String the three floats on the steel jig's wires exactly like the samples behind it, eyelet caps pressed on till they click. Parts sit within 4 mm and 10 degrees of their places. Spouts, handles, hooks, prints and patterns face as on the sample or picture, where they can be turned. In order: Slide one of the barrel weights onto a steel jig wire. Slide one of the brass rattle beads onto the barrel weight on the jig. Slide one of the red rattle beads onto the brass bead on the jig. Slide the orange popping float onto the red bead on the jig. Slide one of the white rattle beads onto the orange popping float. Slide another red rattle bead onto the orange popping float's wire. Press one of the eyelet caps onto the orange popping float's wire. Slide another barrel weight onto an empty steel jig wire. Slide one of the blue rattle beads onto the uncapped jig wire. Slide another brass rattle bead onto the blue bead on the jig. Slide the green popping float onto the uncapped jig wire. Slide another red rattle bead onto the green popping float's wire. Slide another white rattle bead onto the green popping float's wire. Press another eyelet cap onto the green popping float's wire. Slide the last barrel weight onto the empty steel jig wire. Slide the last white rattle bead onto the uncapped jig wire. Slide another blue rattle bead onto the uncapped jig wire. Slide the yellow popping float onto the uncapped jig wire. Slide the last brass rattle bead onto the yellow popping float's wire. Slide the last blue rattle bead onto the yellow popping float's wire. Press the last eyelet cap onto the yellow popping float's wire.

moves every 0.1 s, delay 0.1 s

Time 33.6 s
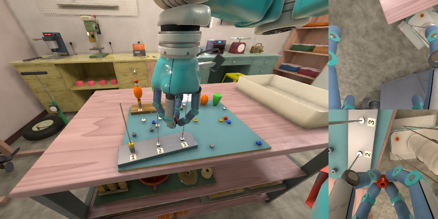C534 R500536300500600500467500406012t500486624i513500624m500512624r486500624e560486336 L392487282500600499585501553126t500573623i573500623m500427623r427500623e374454215 E468534

R457477512
R458483511500499500500
R461489510
R469495506500499501500
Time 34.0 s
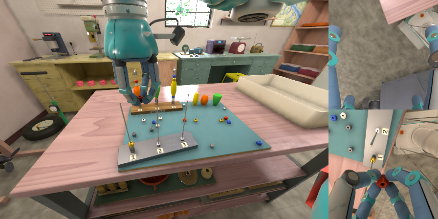C534 R481528305501600500468500405013t500486624i513500624m500512624r487500624e545482335 L392487282500600499585501553126t500573623i573500623m500427623r427500623e374454215 E468534

R479499503
R490500500
hold
hold
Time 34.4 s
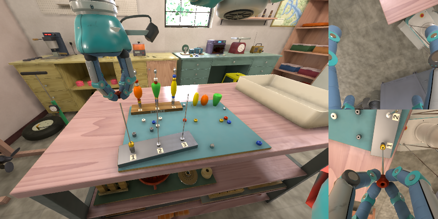C534 R473527306500600500469500405013t500486624i513500624m500512624r487500624e540481333 L392487282500600499585501553126t500573623i573500623m500427623r427500623e374454215 E468534

hold
R501503499
R501507499
R501508499
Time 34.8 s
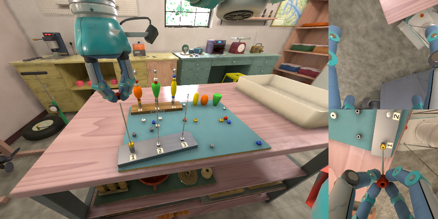C534 R473528306500600500469500405013t500486624i513500624m500512624r487500624e540482333 L392487282500600499585500553126t500573623i573500623m500427623r427500623e374454215 E468534

R501508499
R501512499
R500517499
R501525499
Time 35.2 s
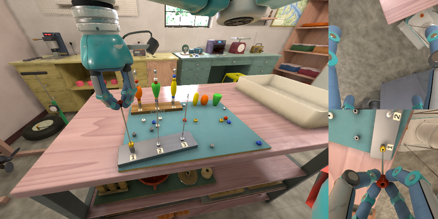C534 R473535306500600500469500405013t500486624i513500624m500512624r487500624e541486333 L392487282500600499585501553126t500573623i573500623m500427623r427500623e374454215 E468534

R501530499
R501526499
R501520499
R501511499
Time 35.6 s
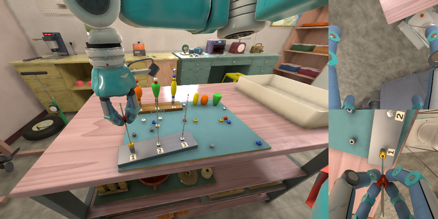C534 R474546306500600500469500405013t500486624i513500624m500512624r487500624e541491332 L392487282500600499585501553126t500573623i573500623m500427623r427500623e374454215 E468534

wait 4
Rt500502499
R500498499t500501500i499500500m500499500r501500500
R500490499t500499500i501500500m500501500r499500500
R500479499t500498500i502500500m500502500r498500500
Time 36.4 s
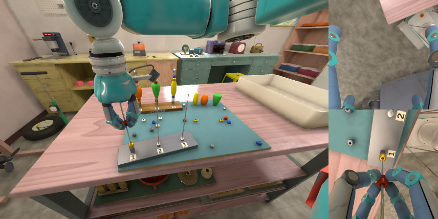C534 R474548306500600500469500405013t500486624i513500624m500512624r486500624e542493331 L392487282500600499585500553126t500573623i573500623m500427623r427500623e374454215 E468534

R501468500500502500500t500496500i504500500m500504500r496500500
R502462500500503500500t500495500i505500500m500505500r495500500
R504465502500503500500t500489500i511500500m500513500r488500500
R508473506500504500500t500483499i518500499m500519499r482500499
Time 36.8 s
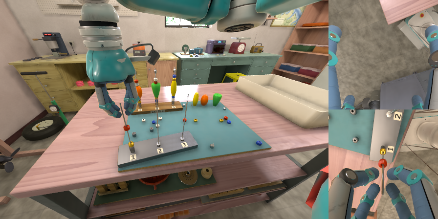C534 R474536307500600500467500406019t500482624i517500624m500515624r483500624e541487333 L392487282500600499585501553126t500573623i573500623m500427623r427500623e374454215 E468534

R517482516500504500500t500485499i517500499m500518499r483500499
R527489525500504499500
R534495532500504499500i506500500m500506500r494500500
R538501535500504500500
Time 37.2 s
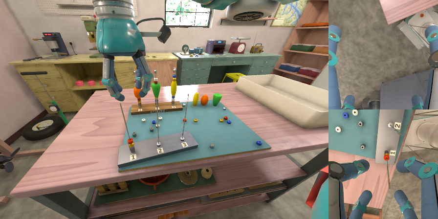C534 R481527313500600500461500408053t500466623i533500623m500533623r467500623e549482336 L392487282500600499585500553126t500573623i573500623m500427623r427500623e374454215 E468534

R539505536500504500500
R539507536500504500500
R538509536500503500500e543496497
R539511536500503500500e540495495
